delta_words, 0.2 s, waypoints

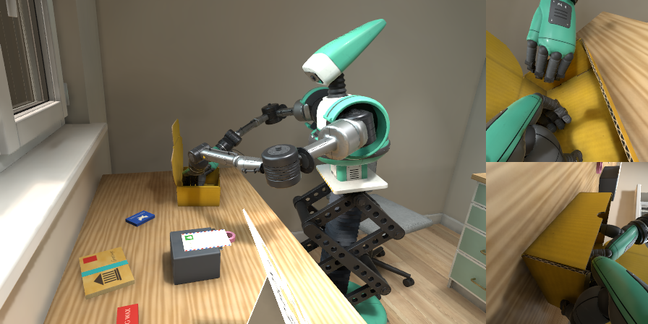R -173 449 1196, -78 62 8, -2 11 -99, 4, tips 11 40 121, 20 59 124, 4 59 124, -13 59 122, -28 59 110. L -152 478 1060, 0 100 0, 34 0 -94, 42, tips 16 -19 124, 21 -78 125, 4 -75 125, -12 -77 122, -27 -79 109. Base. Camera 495, 1 31 95, 100 -5 0

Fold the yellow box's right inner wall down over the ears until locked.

R left 2 down 1 near 1 tipaway 0 close 4t507524488i500485494m501492497r501495498l500500500 L right 1 down 13 near 1 tipaway 0 close 1t499499500i500502500m500500500r500500500 B500500500
